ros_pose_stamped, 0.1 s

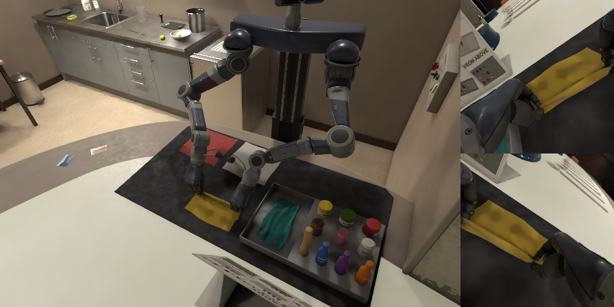R 496 -239 24, -4 13 -99, 99 -13 -6, 0, tips 16 39 124, 17 54 125, 7 45 63, -10 43 56, -22 42 51. L 523 -56 25, -8 -11 -99, -98 16 7, 0, tips 17 -40 123, 18 -54 124, 6 -45 63, -10 -43 56, -22 -41 51. Base. Camera 1193 233 989, -67 -31 -67, -38 92 -4
right_pose: {position: {x: 0.4959, y: -0.2386, z: 0.0242}, orientation: {x: -0.751, y: -0.656, z: -0.026, w: 0.064}}
right_gripper: {position: 0.0000}
right_thumb: {thumb_x: 0.0155, thumb_y: 0.0389, thumb_z: 0.1237}
right_index: {index_x: 0.0166, index_y: 0.0536, index_z: 0.1247}
right_middle: {middle_x: 0.0068, middle_y: 0.0447, middle_z: 0.0630}
right_ring: {ring_x: -0.0102, ring_y: 0.0428, ring_z: 0.0558}
right_little: {little_x: -0.0219, little_y: 0.0419, little_z: 0.0510}
left_pose: {position: {x: 0.5229, y: -0.0561, z: 0.0247}, orientation: {x: 0.648, y: -0.759, z: 0.014, w: 0.067}}
left_gripper: {position: 0.0000}
left_thumb: {thumb_x: 0.0167, thumb_y: -0.0401, thumb_z: 0.1232}
left_index: {index_x: 0.0176, index_y: -0.0542, index_z: 0.1242}
left_middle: {middle_x: 0.0064, middle_y: -0.0449, middle_z: 0.0629}
left_ring: {ring_x: -0.0099, ring_y: -0.0433, ring_z: 0.0561}
left_little: {little_x: -0.0220, little_y: -0.0415, little_z: 0.0506}
base: {forward: 0.0000, left: 0.0000, turn_left: 0.000}

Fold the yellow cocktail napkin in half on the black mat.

right_pose: {position: {x: 0.4927, y: -0.2385, z: 0.0214}, orientation: {x: -0.752, y: -0.656, z: -0.020, w: 0.069}}
right_thumb: {thumb_x: 0.0157, thumb_y: 0.0443, thumb_z: 0.1223}
right_index: {index_x: 0.0174, index_y: 0.0481, index_z: 0.1225}
right_middle: {middle_x: 0.0068, middle_y: 0.0447, middle_z: 0.0629}
right_ring: {ring_x: -0.0102, ring_y: 0.0429, ring_z: 0.0556}
right_little: {little_x: -0.0215, little_y: 0.0419, little_z: 0.0510}
left_pose: {position: {x: 0.5192, y: -0.0551, z: 0.0220}, orientation: {x: 0.648, y: -0.759, z: 0.009, w: 0.071}}
left_thumb: {thumb_x: 0.0170, thumb_y: -0.0549, thumb_z: 0.1172}
left_index: {index_x: 0.0194, index_y: -0.0405, index_z: 0.1182}
left_middle: {middle_x: 0.0064, middle_y: -0.0448, middle_z: 0.0633}
left_ring: {ring_x: -0.0098, ring_y: -0.0429, ring_z: 0.0566}
left_little: {little_x: -0.0215, little_y: -0.0413, little_z: 0.0508}
base: {forward: 0.0001, left: 0.0000, turn_left: 0.000}
